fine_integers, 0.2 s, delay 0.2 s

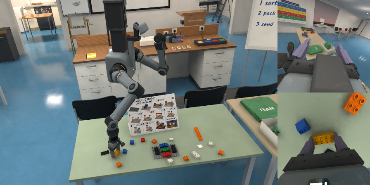R 148 -668 780, 0 0 -100, -19 -98 0, 62. L 518 127 1421, 99 -15 2, -15 -99 3, 94. Base. Camera 734 -1808 2014, -27 83 -50, 96 28 -6
14814,-66760,77951,-31236,3046,-22,6239,51799,12721,142130,21120,-1348,21434,9400,0,0,0

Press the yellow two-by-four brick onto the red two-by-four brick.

15331,-66644,79593,-31215,3257,-17,5261,51800,12718,142133,21121,-1350,21434,9400,13,5,0
